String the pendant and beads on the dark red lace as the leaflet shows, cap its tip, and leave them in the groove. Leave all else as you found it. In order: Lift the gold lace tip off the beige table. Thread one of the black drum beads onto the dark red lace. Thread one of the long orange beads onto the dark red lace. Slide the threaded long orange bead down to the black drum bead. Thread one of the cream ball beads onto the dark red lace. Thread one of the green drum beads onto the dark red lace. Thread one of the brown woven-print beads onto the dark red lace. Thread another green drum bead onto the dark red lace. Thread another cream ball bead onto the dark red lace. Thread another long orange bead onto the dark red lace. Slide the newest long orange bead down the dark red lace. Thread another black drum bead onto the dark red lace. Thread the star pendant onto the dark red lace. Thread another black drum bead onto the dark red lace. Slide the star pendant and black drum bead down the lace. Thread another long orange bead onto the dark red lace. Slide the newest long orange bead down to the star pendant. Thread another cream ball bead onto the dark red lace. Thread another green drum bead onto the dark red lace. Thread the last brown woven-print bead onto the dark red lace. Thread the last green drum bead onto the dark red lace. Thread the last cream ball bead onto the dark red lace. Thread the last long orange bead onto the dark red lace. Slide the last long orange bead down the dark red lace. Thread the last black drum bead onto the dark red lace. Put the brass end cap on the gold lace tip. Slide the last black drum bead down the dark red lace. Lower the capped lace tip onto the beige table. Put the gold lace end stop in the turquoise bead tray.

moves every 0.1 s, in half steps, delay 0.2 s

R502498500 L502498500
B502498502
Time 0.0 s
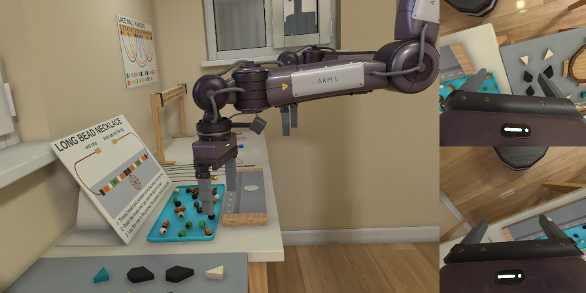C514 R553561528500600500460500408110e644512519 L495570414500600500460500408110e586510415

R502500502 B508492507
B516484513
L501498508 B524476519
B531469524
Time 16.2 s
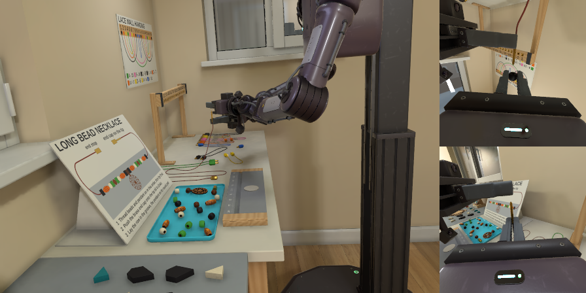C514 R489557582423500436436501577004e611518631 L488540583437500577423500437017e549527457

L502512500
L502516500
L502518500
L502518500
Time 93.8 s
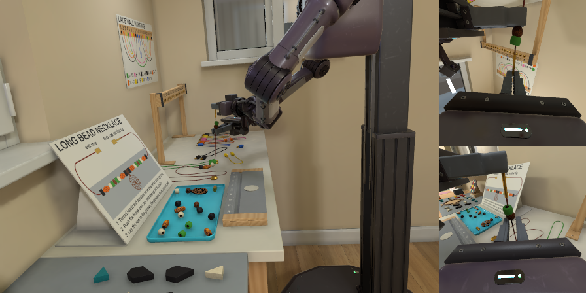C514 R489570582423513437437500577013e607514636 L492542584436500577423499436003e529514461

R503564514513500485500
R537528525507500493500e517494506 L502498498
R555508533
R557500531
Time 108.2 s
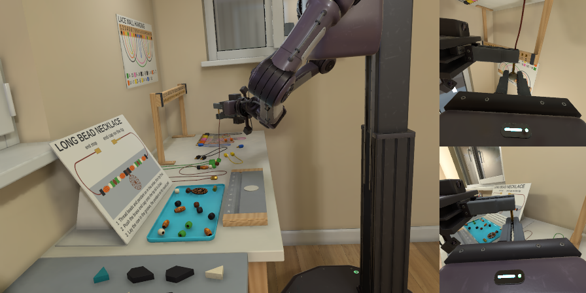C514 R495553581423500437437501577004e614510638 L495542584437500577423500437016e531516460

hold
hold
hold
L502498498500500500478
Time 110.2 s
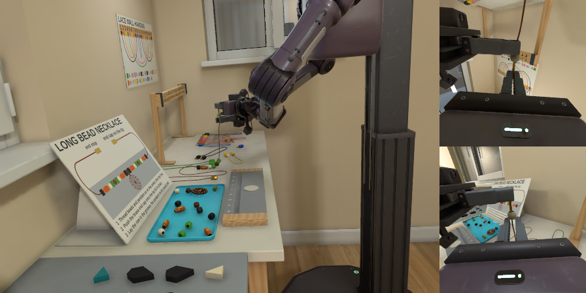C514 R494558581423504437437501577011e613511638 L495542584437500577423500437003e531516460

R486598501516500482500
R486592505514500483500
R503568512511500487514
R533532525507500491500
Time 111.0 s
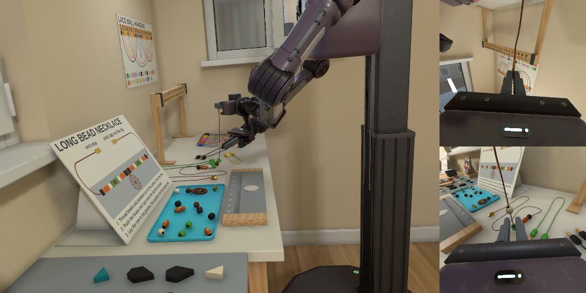C514 R498585588425526439437501577011e607514637 L495542584437500577423500437003e531516460

R515500507
R506498501
hold
hold
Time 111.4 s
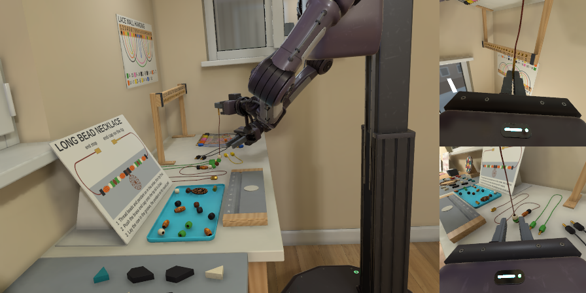C514 R504585591426526439437501577025e611511639 L495542584437500577423500437003e531516460

L504498498
hold
hold
hold
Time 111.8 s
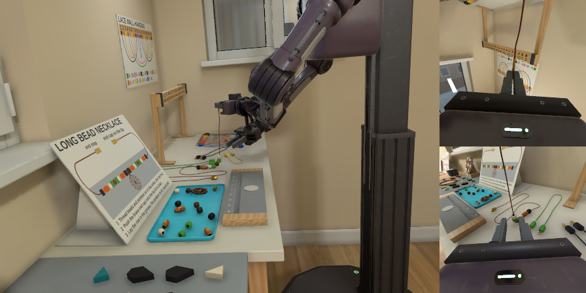C514 R504585591425526439437501577025e611510639 L495542584437500577423500437003e531516460

L504498498
hold
hold
hold
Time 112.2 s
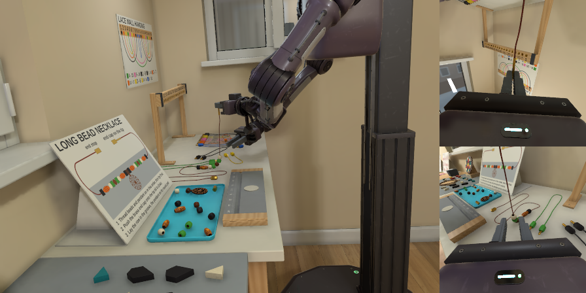C514 R504585591426526439437501577025e611510639 L495542584437500577423500437003e531516460

hold
R502490498498500502500
R502476496496500504500
R501458494495500509500
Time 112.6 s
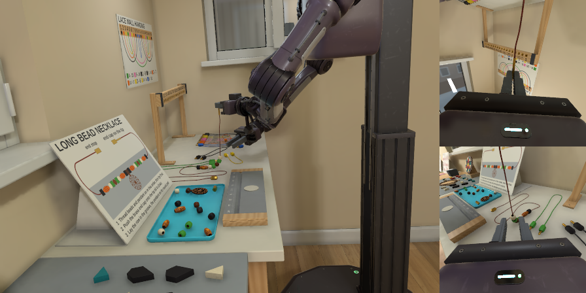C514 R504585591425526439437501577025e611510639 L495542584437500577423500437003e531516460

R501438492491500511500
R501416490487500515500
R499400488486500519500
R492400483486500519500
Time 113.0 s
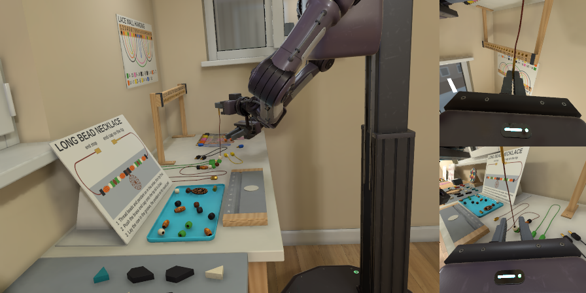C514 R504574590424517437437501577025e614508640 L495542584437500577423500437003e531516460

R484412477487500515500e513500493
R471444471491500511500e497518486
R462476463
R469492471
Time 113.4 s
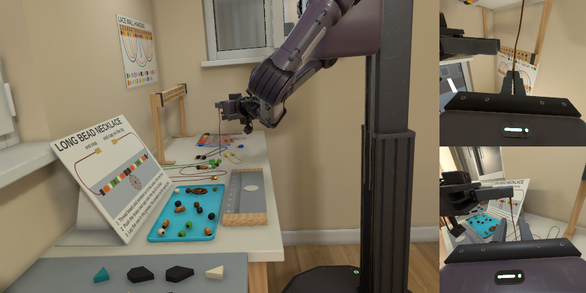C514 R501554587423501437437500577025e618505641 L495542584437500577423500437003e531516460

R482496482
R495498490
hold
hold
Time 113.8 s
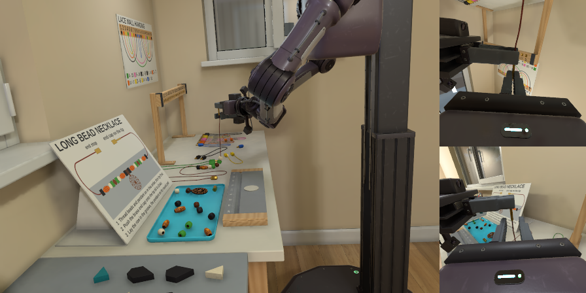C514 R495552581423500437437500577025e614509639 L495542584437501577423500437003e531516460

R502500498500500500475
hold
hold
hold
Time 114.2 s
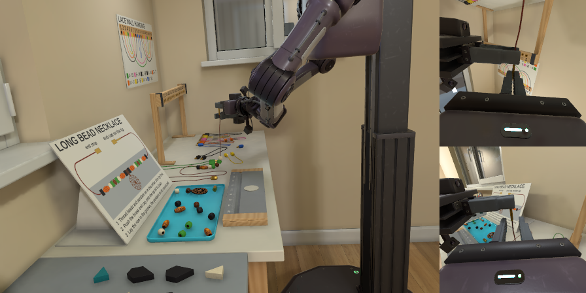C514 R495553581423500437437501577025e614510639 L495542584437500577423500437003e531516460

hold
hold
hold
hold
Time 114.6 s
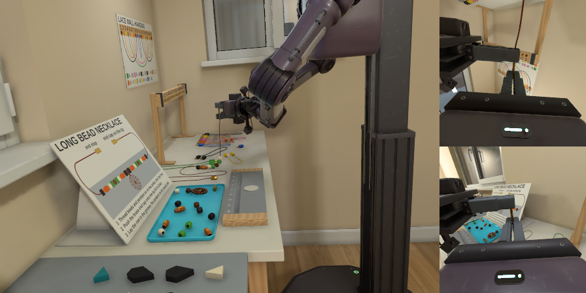C514 R495553581423500437437501577004e614510639 L495542584437500577423500437003e531516460

hold
hold
hold
L502498496500500500510
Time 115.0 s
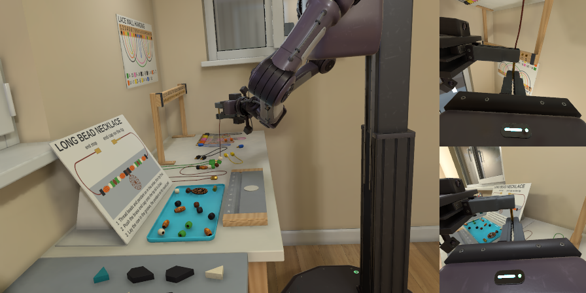C514 R495553581423500437437501577004e614510639 L495542584437500577423500437003e531516460

L502498496500500500509
hold
hold
L502498498500500500511
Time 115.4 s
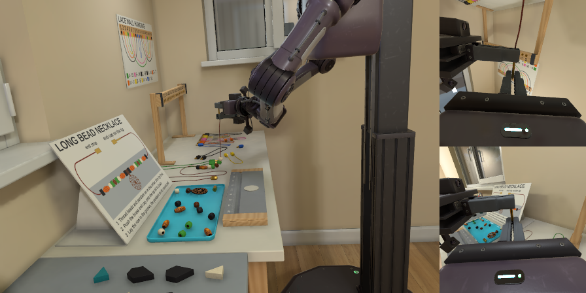C514 R495553581423500437437501577004e614510639 L495542584437500577423500437012e531516460

L507498491
L514500483500496496500
L519504466499492488500e506502481
L521508452498488482500e509500469
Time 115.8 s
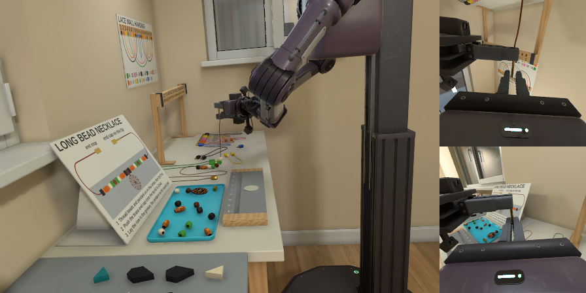C514 R495553581423500437437501577004e614510639 L496542583436501577423500436018e531516460

L504520439498484476500e514498462
L483534429495480468500e516496458
L468542421494476462500e513490452
L463550413494472460500e513486450
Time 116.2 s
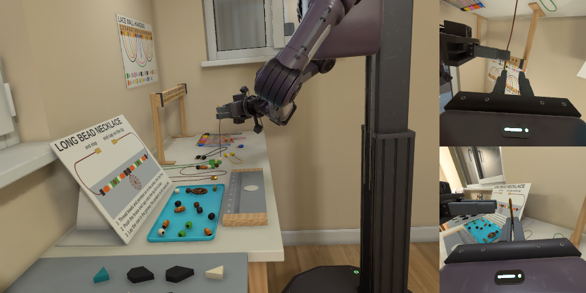C514 R495552581423500437437501577004e614510639 L497545571430513570431511428024e533516453

L461552407492470459500e513480448
L461552407492470457500e513476447
L463552409494472456500e515474446
L465552409494472456500e519476448
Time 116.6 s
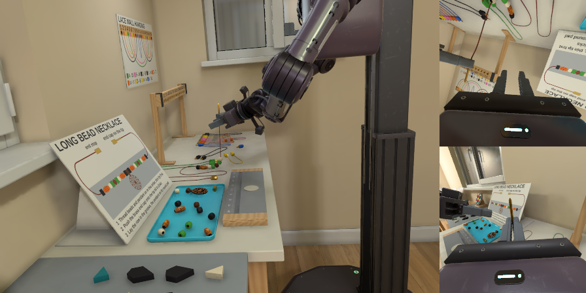C514 R495553581423500437437501577004e614510639 L489557552425540552454525415024e537513442

L465552407494470456500e524484457
L465550407494470456500e527496471
L467552407492472455500e525508488
L469552407492472455500e515518507
